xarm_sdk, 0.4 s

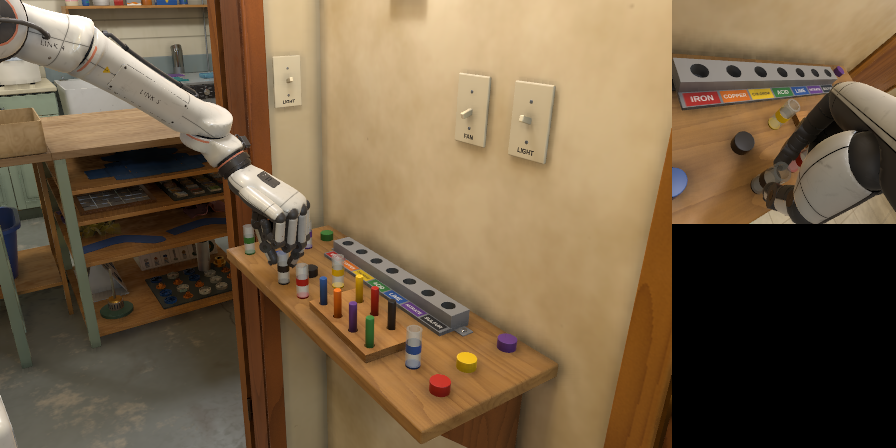R 703 66 59, 0 0 -100, 55 -84 0, 7, tips 22 44 176, 23 83 178, 9 62 99, -14 57 88, -30 57 79. Camera 161 -786 528, 58 73 -37, 78 -62 -1
arm.set_servo_cartesian([702.9, 66.3, 58.7, 179.8, 0.1, 33.4])
arm.set_gripper_position(46)
arm.move_thumb(21.5, 43.9, 176.1)
arm.move_index(22.7, 83.4, 178.1)
arm.move_middle(8.9, 61.7, 98.8)
arm.move_ring(-13.8, 57.3, 87.8)
arm.move_little(-29.8, 56.9, 79.2)

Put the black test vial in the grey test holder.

arm.set_servo_cartesian([703.7, 66.1, 68.6, 179.9, 0.1, 33.4])
arm.set_gripper_position(0)
arm.move_thumb(22.5, 55.1, 173.3)
arm.move_index(24.2, 73.3, 175.1)
arm.move_middle(9.0, 61.5, 93.4)
arm.move_ring(-13.8, 58.3, 82.4)
arm.move_little(-29.8, 58.2, 75.0)
